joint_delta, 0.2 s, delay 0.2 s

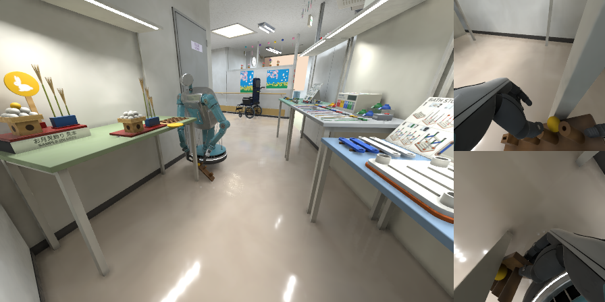R joints 46 -7 -82 33 57 -39 109, 331 85 230, -35 78 -52, 12 -51 -85, 7, tips 14 32 125, 21 53 125, 4 55 125. L joints 12 37 -72 82 121 53 1, 296 211 268, 33 -49 -81, -64 -75 19, 26, tips 15 -18 124, 15 -75 125, 6 -43 74. Torso joints 20. Base. Camera 1389 1541 1036, -70 -62 -37, -66 75 -1

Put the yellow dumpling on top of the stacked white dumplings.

R500503503503506500493493t507535484i499480490m501489495 L513463501457498490498501t500500500i500500500m500500499
